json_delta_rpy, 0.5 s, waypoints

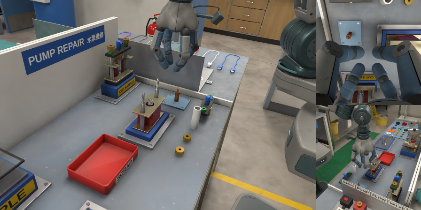R 506 168 160, 0 0 -100, 54 84 0, 26, tips 0 -23 157, 23 0 158, 0 22 157, -22 0 157. Camera 186 699 408, 47 -70 -54, -80 -60 7

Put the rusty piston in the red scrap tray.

{"arm": {"position": {"x": 5.2, "y": -56.4, "z": -56.9}, "rotation": {"roll": -0.3, "pitch": 0.1, "yaw": 0.0}, "thumb": {"thumb_x": 0.0, "thumb_y": 0.1, "thumb_z": -0.7}, "index": {"index_x": 0.7, "index_y": 0.0, "index_z": -0.6}, "middle": {"middle_x": 0.0, "middle_y": 0.1, "middle_z": 0.0}, "ring": {"ring_x": 0.1, "ring_y": 0.0, "ring_z": 0.0}}}
